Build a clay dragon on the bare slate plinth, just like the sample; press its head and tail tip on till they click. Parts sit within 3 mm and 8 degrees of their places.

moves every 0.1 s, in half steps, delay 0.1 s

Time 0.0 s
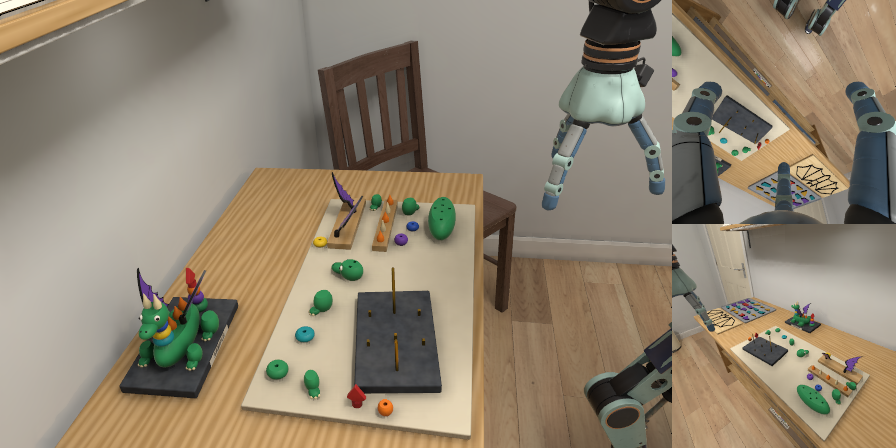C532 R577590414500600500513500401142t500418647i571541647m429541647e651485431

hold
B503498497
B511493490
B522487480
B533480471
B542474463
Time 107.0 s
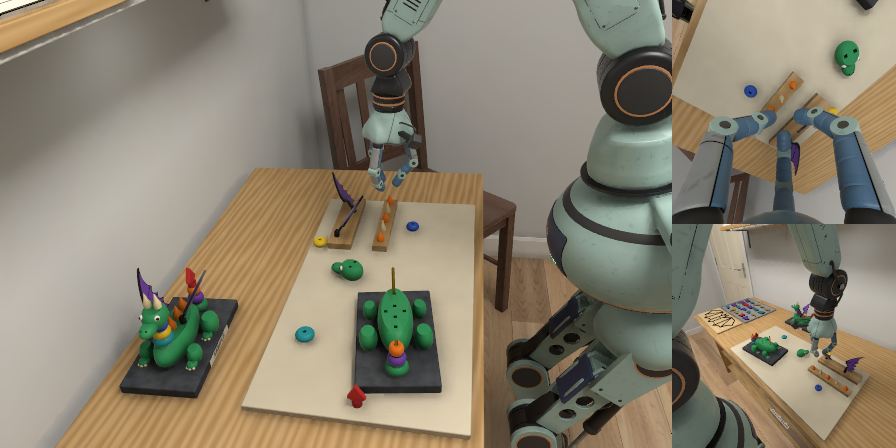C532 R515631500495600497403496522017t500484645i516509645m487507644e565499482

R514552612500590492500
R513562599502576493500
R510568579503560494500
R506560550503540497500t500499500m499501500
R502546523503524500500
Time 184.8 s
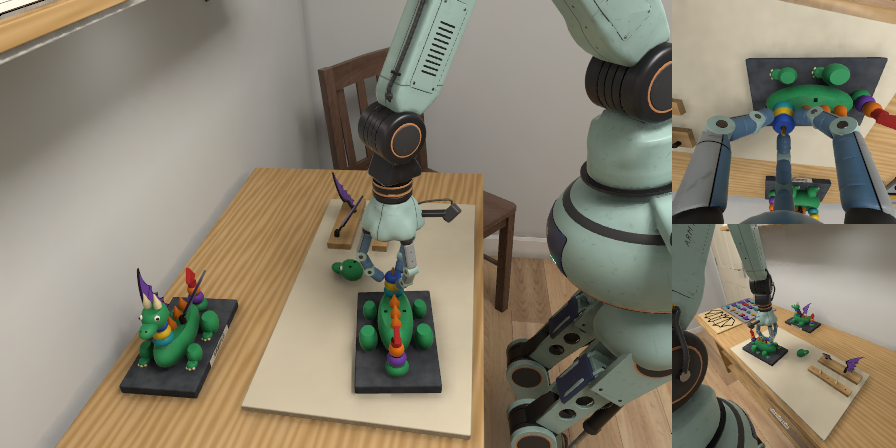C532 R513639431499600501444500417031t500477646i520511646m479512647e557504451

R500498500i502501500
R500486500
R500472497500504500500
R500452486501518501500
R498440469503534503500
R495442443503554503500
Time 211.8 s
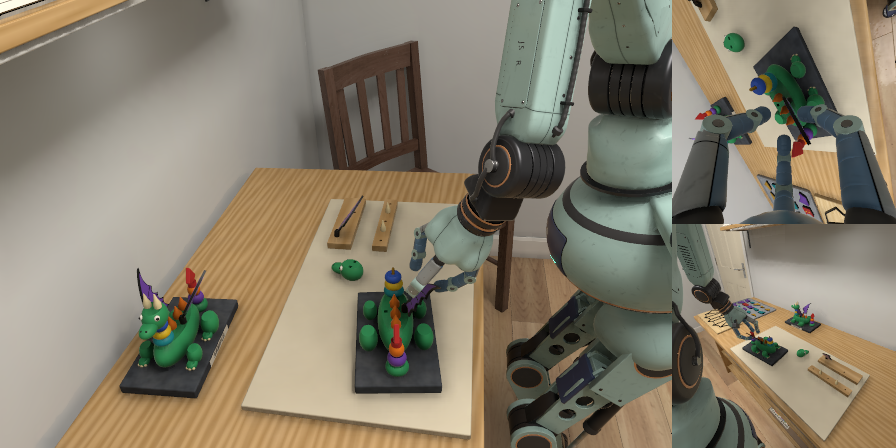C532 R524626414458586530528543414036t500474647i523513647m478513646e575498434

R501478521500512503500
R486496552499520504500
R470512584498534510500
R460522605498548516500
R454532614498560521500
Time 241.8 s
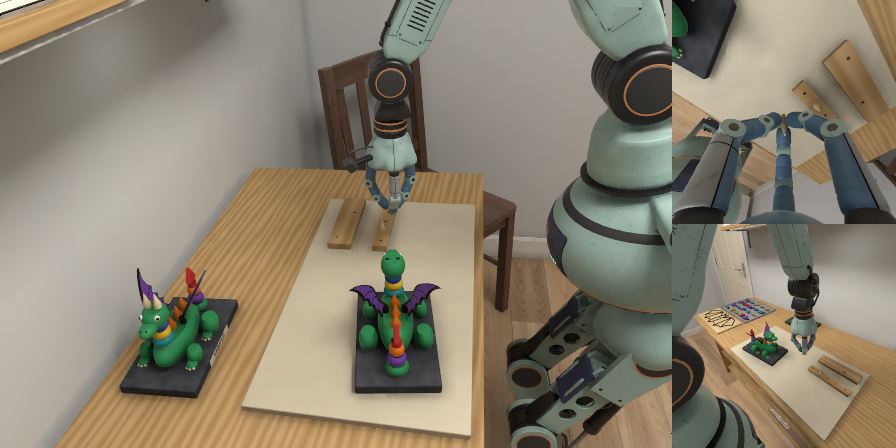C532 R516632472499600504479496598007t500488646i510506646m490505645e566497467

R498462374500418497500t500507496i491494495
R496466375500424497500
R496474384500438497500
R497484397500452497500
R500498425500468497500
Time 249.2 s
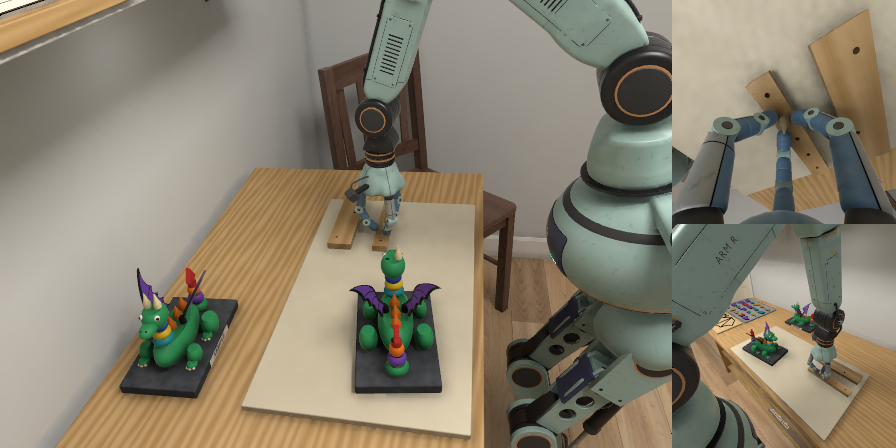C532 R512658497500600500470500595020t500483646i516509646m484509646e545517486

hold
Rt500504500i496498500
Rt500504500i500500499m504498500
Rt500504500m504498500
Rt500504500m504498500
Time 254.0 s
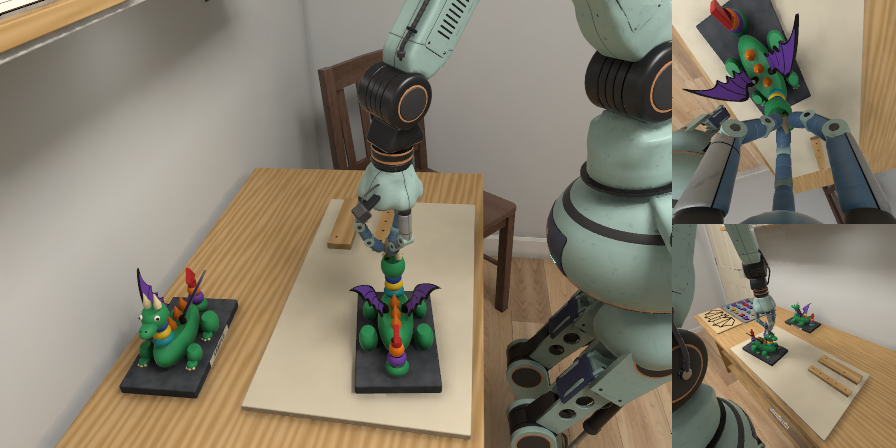C532 R511624431494600507452491588007t500490646i511507646m490505646e567497452

R501508499
R501510499
R499510499
hold
hold
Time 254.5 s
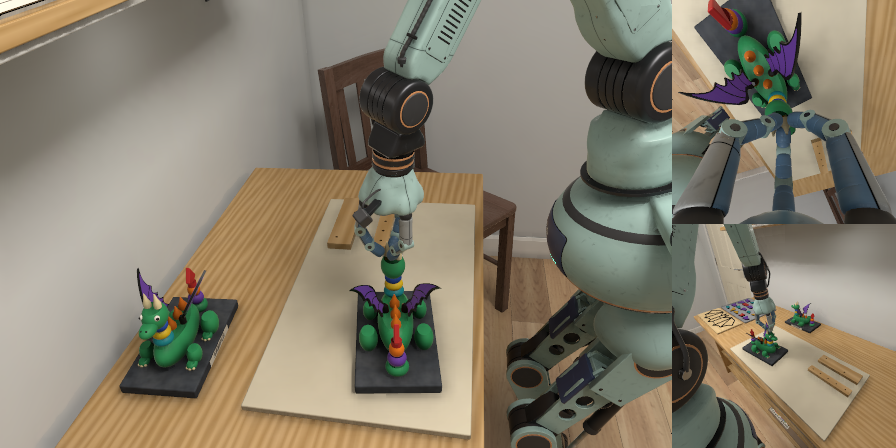C532 R511626431493600506452491588007t500490646i511507646m490505646e565498452

Rt499506497i494495497m507495496
Rt499505497i496496498m505496497
R500502500499500499500t499505497
R500508500t499505497
R500512500t499505497
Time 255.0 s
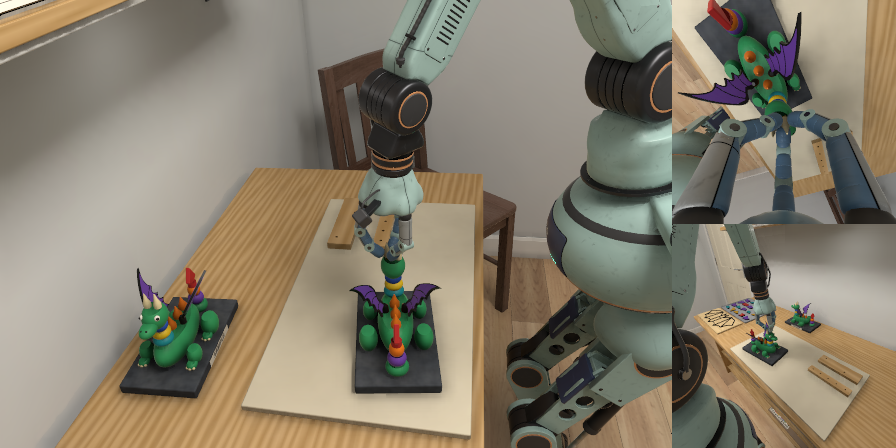C532 R511627431494600506452492588008t500489646i512506646m490505646e565498452

hold
R500504500
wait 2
Rt499504498
Rt500501499i498499499m502499499
Rt500499500i501501500m499501500
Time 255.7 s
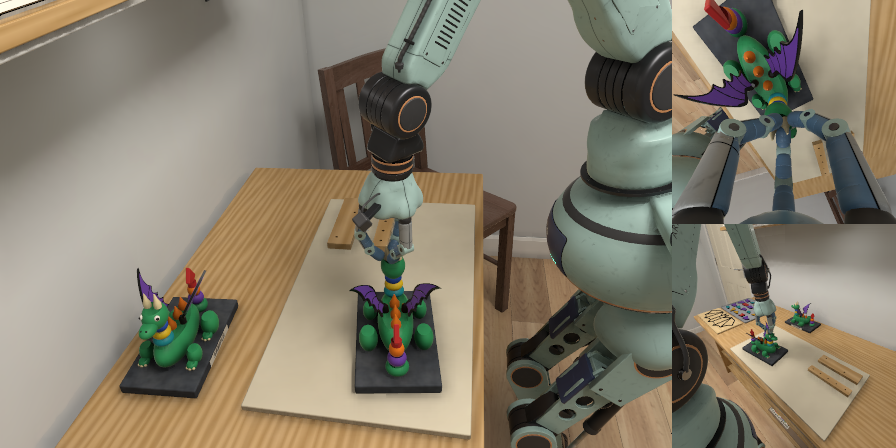C532 R511628431494600506452492588008t500489645i512506646m490505646e564499452

Rt500498500i502501500m498501500
R500500500
R500490500
R500474500
R500454500t500498500i499500500m498501500
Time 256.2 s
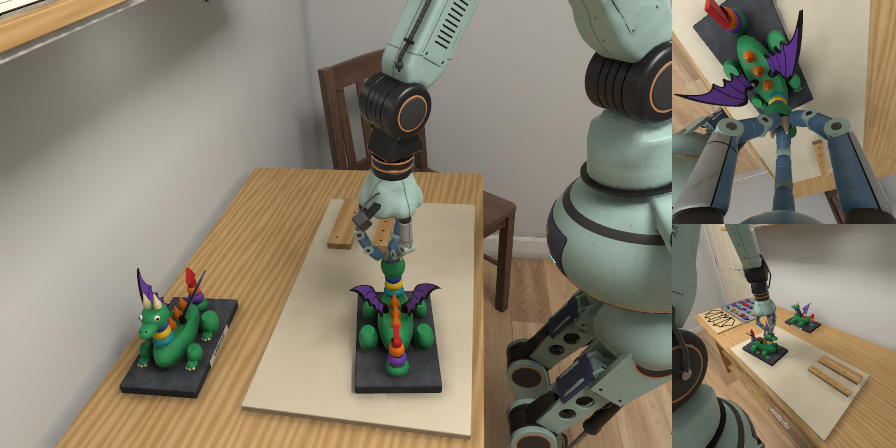C532 R511626431494600506452492588012t500487645i514508646m488506646e566498452

R503438500497500497500t500498501
R507430502494500494500t500498501i500500501
R510432504493500493500t500498501m499501501
R510452504496500493500
R511474503497500494500
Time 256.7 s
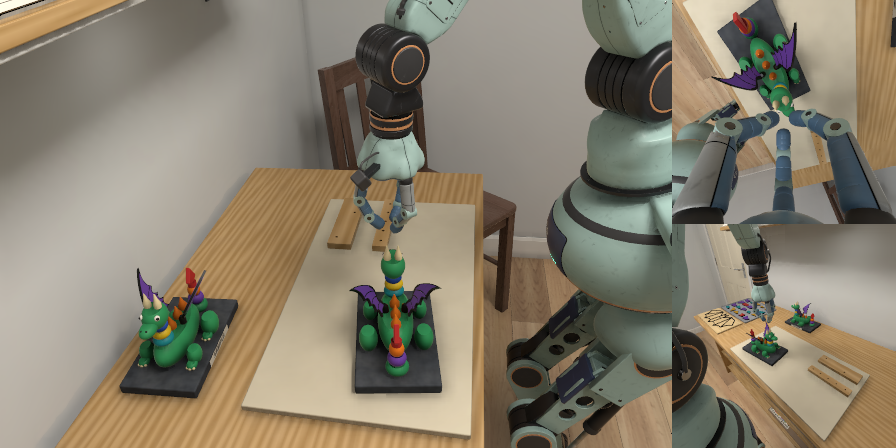C532 R513610431498600501452498588015t500485646i514508647m486507646e576492457

R507498502
R504516501497500497500
R501516501
hold
hold
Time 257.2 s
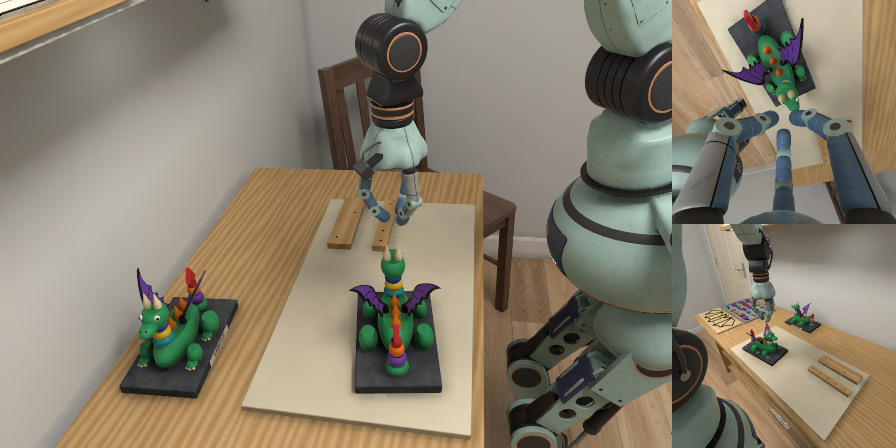C532 R514610432500600499452501588016t500484646i514508647m486508647e576492458

hold
hold
hold
hold
hold
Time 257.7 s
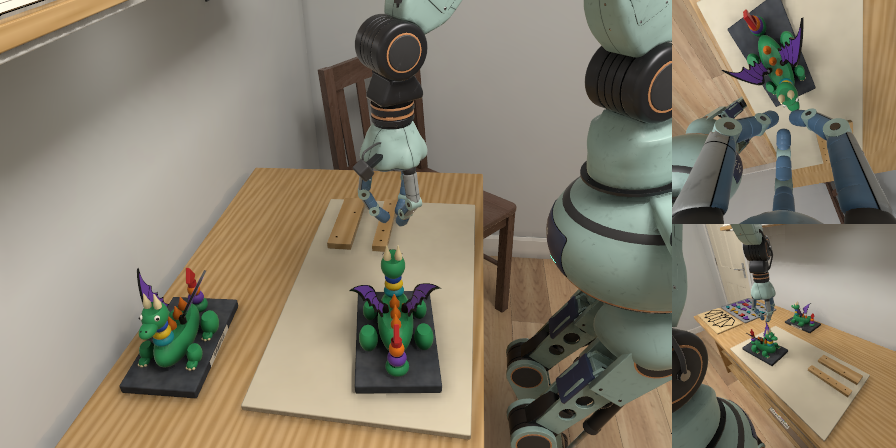C532 R514610432500600499452501588016t500484646i514508647m486508647e576492458

hold
hold
hold
hold
hold
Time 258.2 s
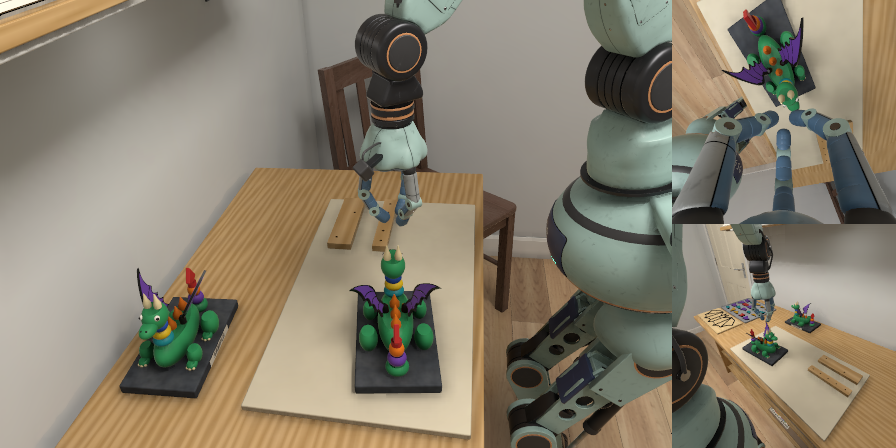C532 R514610432500600499452501588016t500484646i514508647m486508647e576492458

done
